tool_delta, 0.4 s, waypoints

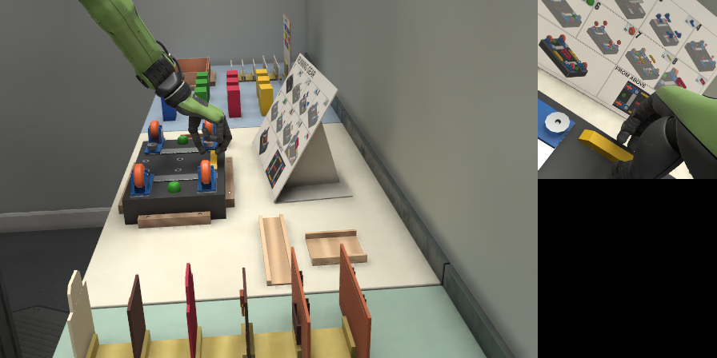R -151 473 1293, 1 100 1, 100 -1 8, 20, tips 15 29 124, 24 64 125, 7 64 126, -10 40 66. Base. Camera 566, -1 39 92, 100 3 0

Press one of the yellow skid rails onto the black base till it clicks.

R499489501502500500500t500500500i500500500m500500500r500500500 B500500500
